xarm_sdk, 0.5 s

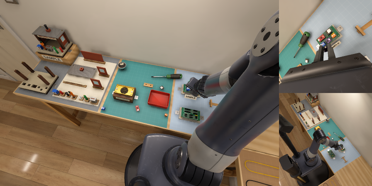R 453 -29 92, 51 -2 -86, -36 -91 -19, 16. Base. Head 14 60. Camera 6 170 706, 49 12 -86, 24 -97 0
arm.set_servo_cartesian([452.8, -29.0, 91.8, -167.3, -27.8, -27.8])
arm.set_gripper_position(121)
base.move(0.0, 0.0, 0.0)
head.move(13.9, 59.7)

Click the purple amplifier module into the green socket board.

arm.set_servo_cartesian([401.5, -26.7, 89.7, -170.5, -27.4, -53.6])
arm.set_gripper_position(3)
base.move(-0.1, 0.1, 0.0)
